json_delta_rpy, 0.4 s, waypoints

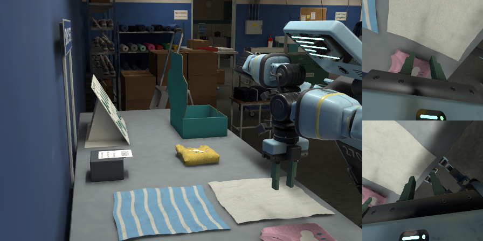R 341 -90 155, 0 1 -100, -68 -74 0, 36. L 466 135 107, 1 1 -100, -99 -15 -1, 36. Base. Camera 944 1000 515, -22 -94 -24, -97 23 0

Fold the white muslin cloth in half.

{"right": {"position": {"x": 45.6, "y": -18.8, "z": -21.3}, "rotation": {"roll": -0.2, "pitch": 0.1, "yaw": 28.5}}, "left": {"position": {"x": -30.6, "y": -1.0, "z": -8.3}, "rotation": {"roll": -0.2, "pitch": 0.3, "yaw": -3.3}}, "base": {"forward": 0.1, "left": -0.1, "turn_left": 0.0}}
